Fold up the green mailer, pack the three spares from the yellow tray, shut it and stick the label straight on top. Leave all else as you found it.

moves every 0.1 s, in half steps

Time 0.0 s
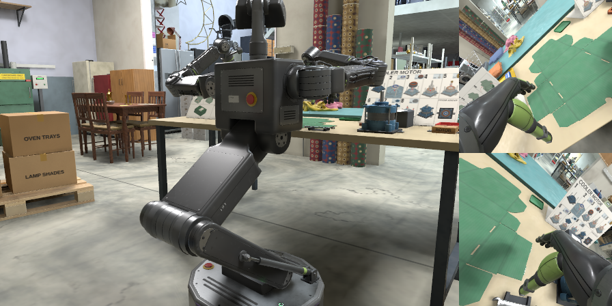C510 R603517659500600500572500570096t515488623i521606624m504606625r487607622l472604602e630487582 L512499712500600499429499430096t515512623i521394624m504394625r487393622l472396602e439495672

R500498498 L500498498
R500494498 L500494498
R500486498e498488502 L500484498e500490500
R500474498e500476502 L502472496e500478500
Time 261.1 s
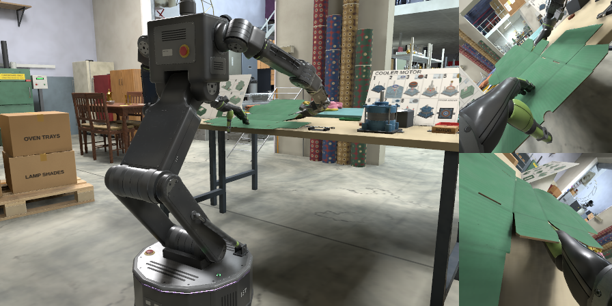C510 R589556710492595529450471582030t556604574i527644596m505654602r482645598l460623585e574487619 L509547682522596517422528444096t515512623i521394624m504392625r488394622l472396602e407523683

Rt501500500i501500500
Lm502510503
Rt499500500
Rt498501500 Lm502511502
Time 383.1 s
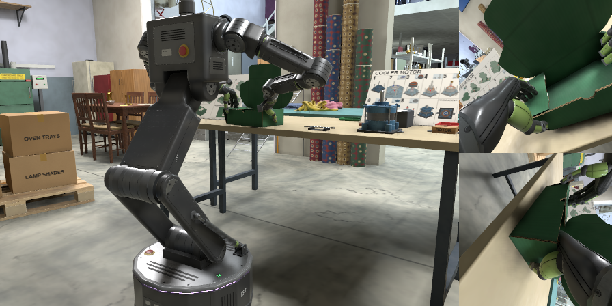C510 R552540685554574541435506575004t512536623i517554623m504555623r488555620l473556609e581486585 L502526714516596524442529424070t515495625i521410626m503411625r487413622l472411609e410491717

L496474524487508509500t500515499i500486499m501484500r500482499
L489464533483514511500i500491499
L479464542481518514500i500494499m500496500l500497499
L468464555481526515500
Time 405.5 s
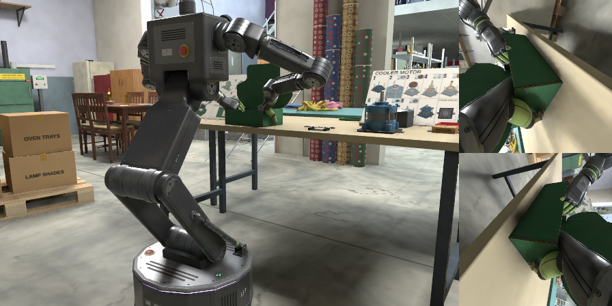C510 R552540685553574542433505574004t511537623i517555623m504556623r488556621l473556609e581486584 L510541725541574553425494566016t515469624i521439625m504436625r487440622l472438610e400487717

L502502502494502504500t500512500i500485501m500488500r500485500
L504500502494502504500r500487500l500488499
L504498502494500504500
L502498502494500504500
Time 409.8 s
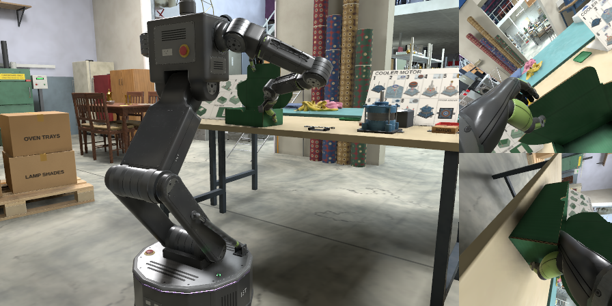C510 R552540685553574543433505574004t511537623i517555623m504556623r488556621l473556609e581486584 L537474725518597518432526431040t515481624i521426625m504426625r487425622l472423609e439448724

hold
hold
L500500500500498500500t500495500i500505500m500505500r500506500l500506500
L498500500
L498500500500498500500i500505500m500505500r500506500l500506500
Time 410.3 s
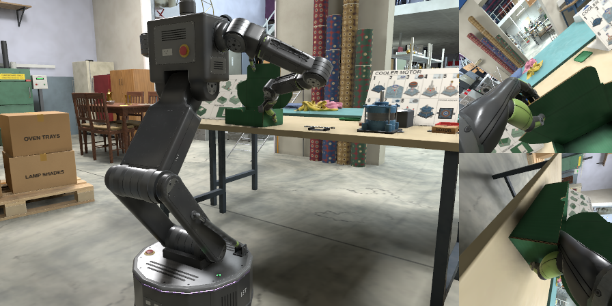C510 R552540685553574543433505574004t511537623i517555623m504556623r488556621l473556609e581486584 L536474725518597519433526430031t515477624i521430625m504430625r487431622l472429609e439448724

Lt500496500i500506500m500505500r500506500l500505500
Li500505500m500505500r500506500l500505500
Lt500497500i500506500m500505500r500506500l500505500
Lt500497500i500506500m500505500r500506500l500505500
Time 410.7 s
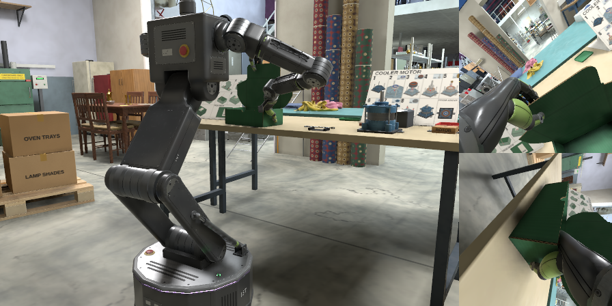C510 R552540685553574543433505574004t511537623i517555623m504556623r488556621l473556609e581486584 L536474725518597519433526430021t515473624i521437626m504436625r487438622l472435609e439448724

Lt500496500i500506500m500505500r500506500l500505500
Lt500496500i500506500m500505500r500506499l500505500
Lt500496500i500506500m500505500r500506499l500505500
Lt500496500i500506500m500505500r500506500l500505500
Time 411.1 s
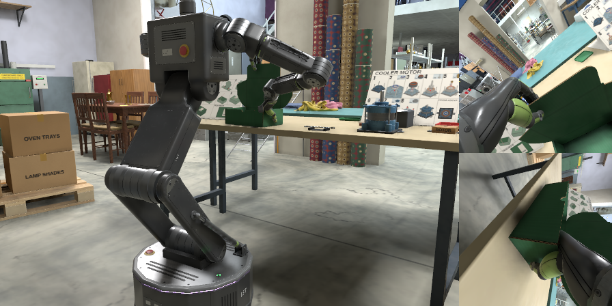C510 R552540685553574543433505574004t511537623i517555623m504556623r488556621l473556609e581486584 L536474725518597519433526430010t516468624i521445626m504443625r487446621l472441609e439448724

Lt499496500i500506499m500505500l500505500
Lt499496500m500505500l501505500
Lt500495500i500502500m500505500
L500500500502500498500t500498500m500501500r500503500l500504500
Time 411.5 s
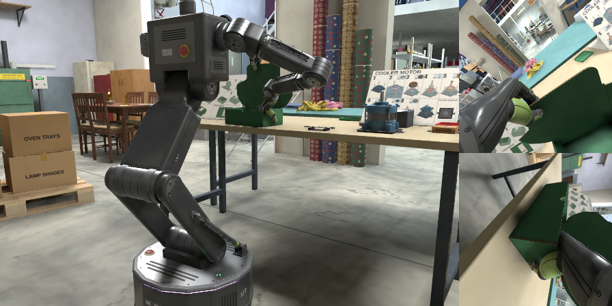C510 R552540685553574543433505574004t511537623i517555623m504556623r488556621l473556609e581486584 L536474725518597519433526430001t515465625i521448626m504449626r487448622l473446609e439448724

L496502498511500489500t501488496i499506497m500501498r500505500l500505500
L494506494521500480500t503478491i499512494m500504497r501505498l500502499
L491506493522500478500t504472487i499513493m500505496r502506497l501503499
L493508492522500478500i499512494m500505498l502504499
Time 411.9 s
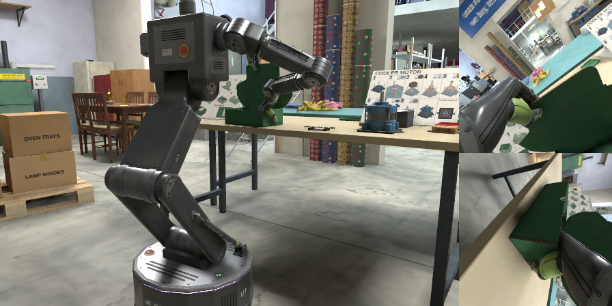C510 R552540685553574543433505574004t511537623i517555623m504556623r488556621l473556609e581486584 L535474724529591530437542435000t515463624i522451625m504450624r487450622l472447610e436452725

L496510494522498476500t503474488l502504499
L498514494522498476500r501505498l502505498
L498518494522500476500t503474489m501504498e488530501
L500522494522500476500e492534499
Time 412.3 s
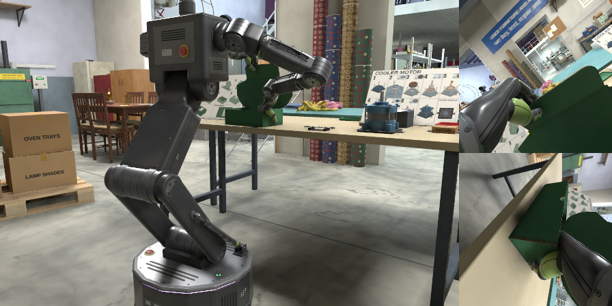C510 R552540685553574543433505574004t511537623i517555623m504556623r488556621l473556609e581486584 L534475723545576547447565446000t515463624i523451625m504450624r488450622l472446610e432457726

L502528496522498476500e498542496
L504534500522498476500e500546494
L506542502522500476500
L508548503520500478500
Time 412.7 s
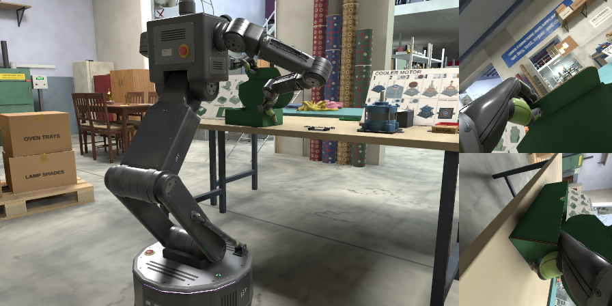C510 R552540685553573542433505574004t511537623i517555623m504556623r488556621l473556609e581486584 L534479723557557560460582459000t515462623i523450625m504450624r488450622l473449609e431465725

L510550505520500478500
L513550507518500479500e507546487
L515552509517500483500t503476490i496514494r501506497l501500500
L517550511515500485500
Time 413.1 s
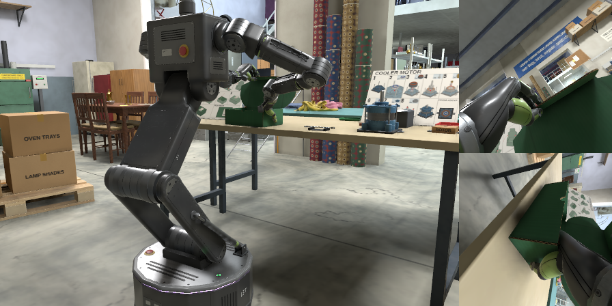C510 R552540685553573542433505574004t511537623i517555623m504556623r488556621l473556609e581486584 L535487725563538567474592472000t516463624i524450625m504450624r488451622l474451609e432475722

L517550513513500487500
L519552513509502491500
L521554512506502494500
L519552511504502498500i494515492m500507496r501505497l499500500e519520486
